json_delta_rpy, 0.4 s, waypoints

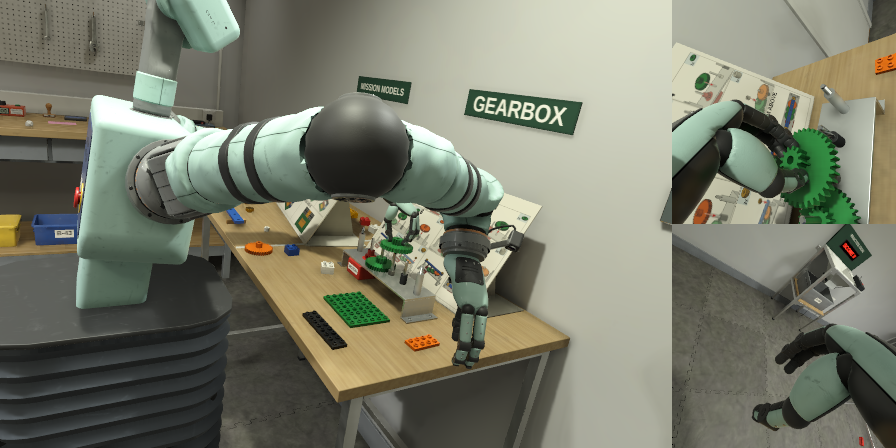R 367 -491 160, 0 0 -100, -57 -82 0, 46, tips 13 10 104, 20 69 105, 5 68 105. L 571 -71 139, 0 0 -100, -74 68 0, 18, tips 13 -22 104, 20 -53 105, 5 -53 105. Base. Camera -53 -849 466, 48 82 -30, 88 -46 13

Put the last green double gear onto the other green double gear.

{"right": {"position": {"x": -0.1, "y": 0.5, "z": 0.3}, "rotation": {"roll": -0.1, "pitch": 0.0, "yaw": 0.0}, "thumb": {"thumb_x": -0.2, "thumb_y": -0.9, "thumb_z": -0.5}, "index": {"index_x": 0.0, "index_y": 0.1, "index_z": 0.0}, "middle": {"middle_x": 0.0, "middle_y": -0.2, "middle_z": 0.0}}, "left": {"position": {"x": -0.3, "y": 0.2, "z": -10.5}, "rotation": {"roll": 0.3, "pitch": 0.0, "yaw": 0.0}, "grip": 0.05, "thumb": {"thumb_x": 1.1, "thumb_y": -14.4, "thumb_z": -3.8}, "index": {"index_x": -1.9, "index_y": 8.7, "index_z": -2.9}, "middle": {"middle_x": -0.9, "middle_y": 6.8, "middle_z": -2.7}}, "base": {"forward": 0.0, "left": -0.4, "turn_left": 0.0}}
